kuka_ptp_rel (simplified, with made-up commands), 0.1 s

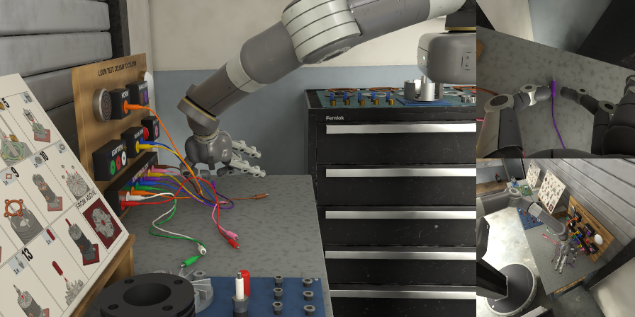R joints -48 100 -66 90 52 42 127, 646 -159 33, 11 -65 -75, -95 -30 12, 16, tips 0 -20 158, 30 124 157, 0 18 160, -30 125 157. Torso joints 900. Base. Camera 275 1131 411, 22 -94 -24, -97 -22 -3

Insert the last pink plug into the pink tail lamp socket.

PTP_REL {A1 0.37, A2 0.55, A3 0.15, A4 -0.63, A5 0.18, A6 -0.20, A7 0.33}
GRIP(15.8)
